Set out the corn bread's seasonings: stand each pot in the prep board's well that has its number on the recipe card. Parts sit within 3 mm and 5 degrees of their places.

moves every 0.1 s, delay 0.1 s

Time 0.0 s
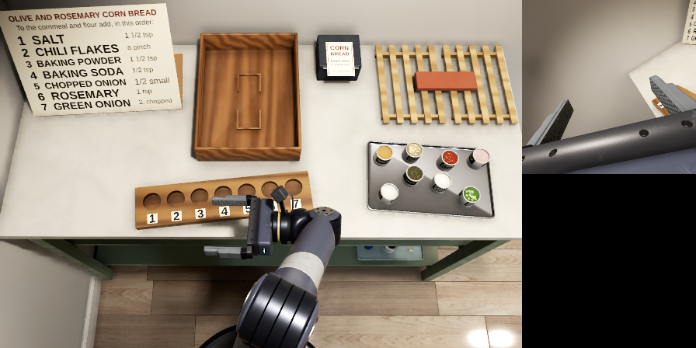C568 R471739317400507504506528596110e505671266

hold
B499498500
B496493498
B492486496
B488478495
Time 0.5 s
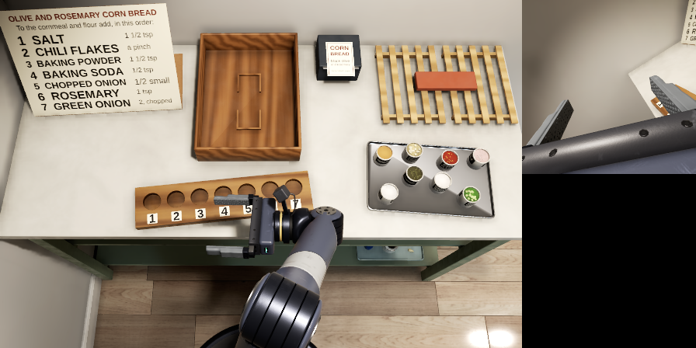C568 R474739318400507505507528596110e507671266

B484471494
R501500500 B479465492
B476461490
B473455489
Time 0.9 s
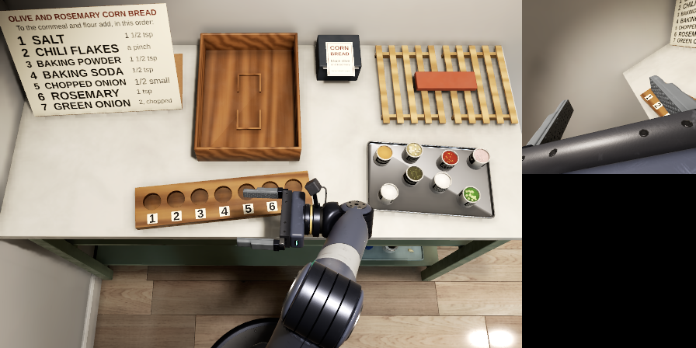C568 R491739323400507507509529595110e521671269

B472450488
B469446487
B467443486
B465441486
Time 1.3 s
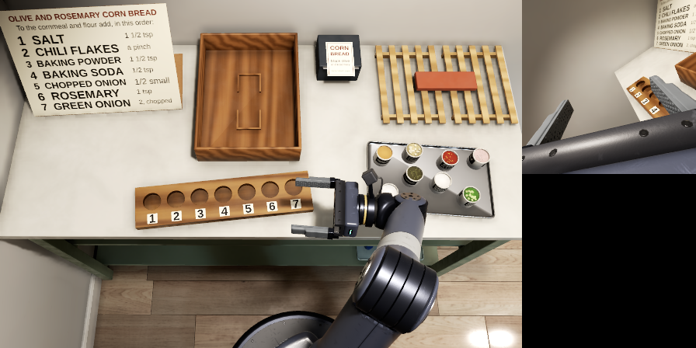C568 R520739329401507511512529595110e546671275

B465440486
B464439485
B464440485
B465440486
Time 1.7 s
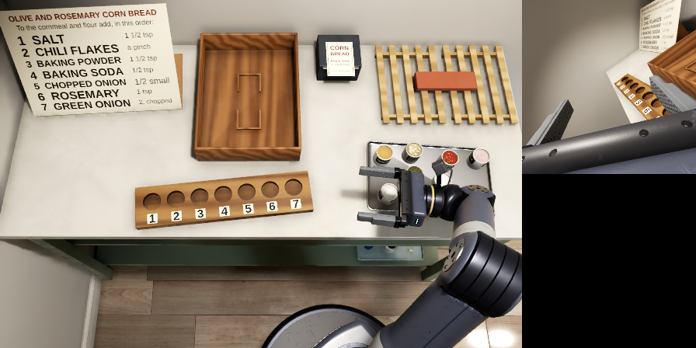C568 R554739336401507515516529594110e578671280

B467443487
B469446487
B470449487
B473454489
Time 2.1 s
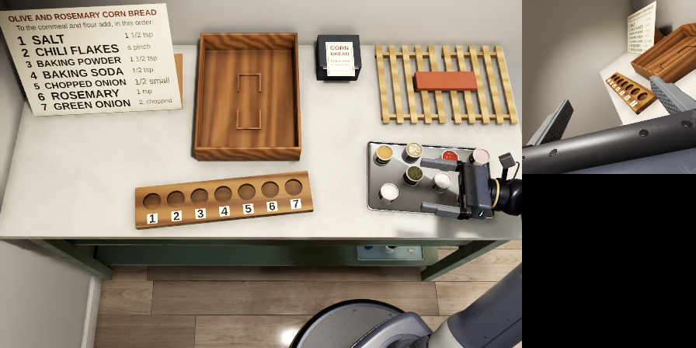C568 R588739340402507519520529594110e610671284

B476458490
B479463491
B482469493
B486477495
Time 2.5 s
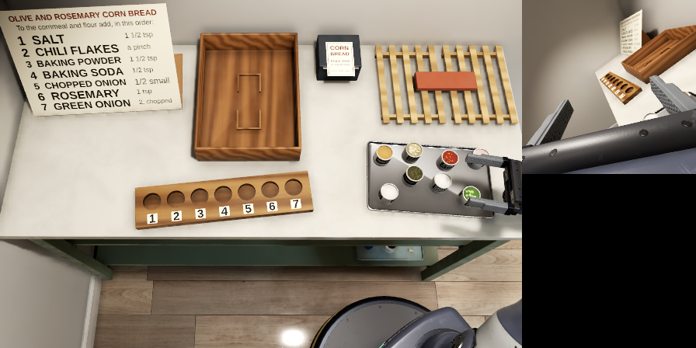C568 R611739343403507522523529593110e633671286

B490483496
B494490497
hold
hold
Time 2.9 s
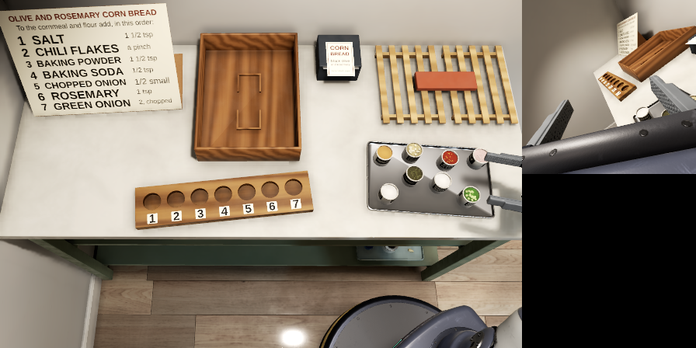C568 R619739343403507523524529593110e642671286

hold
hold
hold
R502503501499504498460
R506507504498508496460
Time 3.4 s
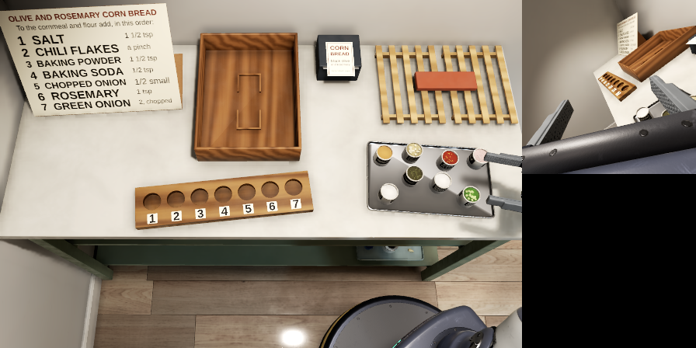C568 R619739343403507523524529593110e642671286

R509511506497512494460
R511514507496514493462
R513515507496516492500
R514516508496516491500
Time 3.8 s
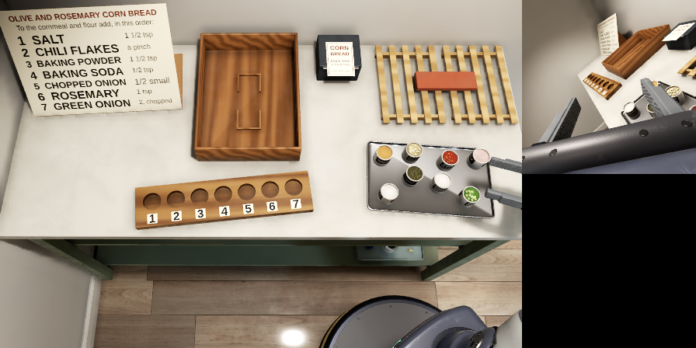C568 R623744346409516538541530586083e642669283

R513516508496516491500
R513515508496516492500
R514515507496516492500
R515516507495517492500
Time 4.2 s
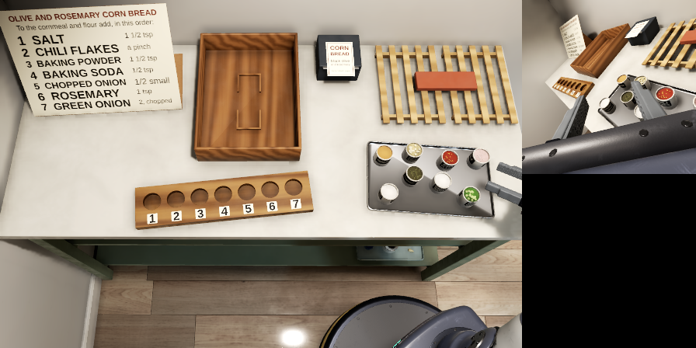C568 R629751349423529557564528572063e639666278

R515516506495517491500
R514515506496516491500
R515515506496516492500
R515515506496516492500
